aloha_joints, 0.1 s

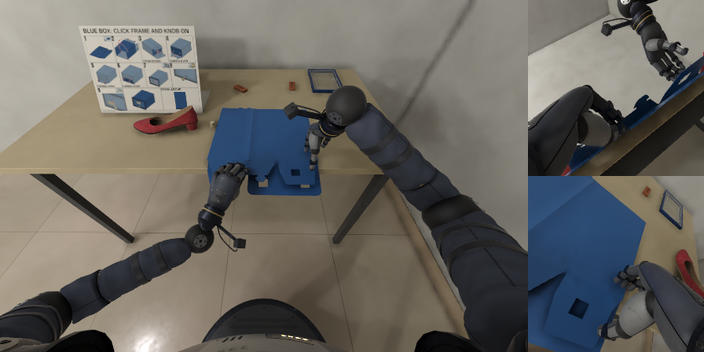R joints 57 30 -45 108 42 -104 55, 549 -137 49, -15 6 -99, 99 -7 -16, 75, tips 15 2 125, 21 92 126, 4 92 125, -12 93 122, -28 94 107. L joints 17 40 -58 113 -95 -39 115, 519 62 13, 90 -34 -26, -19 25 -95, 0, tips 17 -42 124, 22 -54 126, 5 -52 124, -13 -48 122, -28 -49 109. Torso joints 512. Base. Head 0 50. Camera 128 1 459, 64 0 -77, 0 -100 0
[0.290, 0.692, -1.008, 1.964, -1.661, -0.681, 2.004, 0.00, 0.017, -0.042, 0.124, 0.022, -0.054, 0.126, 0.005, -0.052, 0.124, -0.013, -0.048, 0.122, -0.028, -0.049, 0.109, 0.990, 0.530, -0.792, 1.882, 0.740, -1.822, 0.958, 0.79, 0.015, 0.002, 0.125, 0.021, 0.092, 0.126, 0.004, 0.092, 0.125, -0.012, 0.093, 0.122, -0.028, 0.094, 0.107, 0.512, 0.000, 0.000, 0.000, 0.002, 0.871]

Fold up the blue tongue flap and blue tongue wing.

[0.280, 0.688, -1.011, 1.974, -1.659, -0.685, 1.990, 0.00, 0.019, -0.073, 0.107, 0.019, -0.031, 0.115, 0.005, -0.045, 0.120, -0.012, -0.044, 0.119, -0.028, -0.049, 0.109, 0.980, 0.541, -0.786, 1.904, 0.745, -1.829, 0.964, 0.79, 0.015, 0.002, 0.125, 0.021, 0.093, 0.126, 0.004, 0.092, 0.125, -0.012, 0.093, 0.122, -0.028, 0.094, 0.107, 0.511, 0.000, 0.000, 0.000, 0.005, 0.871]
